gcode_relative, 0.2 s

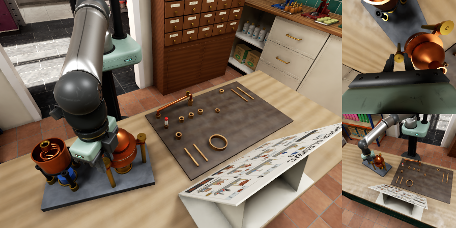R 742 -177 153, 0 0 -100, -69 73 0, 26. Base. Camera 1053 -181 588, -61 39 -69, 51 86 4

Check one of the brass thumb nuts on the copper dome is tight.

G91 G1 X-0.1 Y0.3 Z0.0 A0.0 B-0.1 C-12.1 S0.0
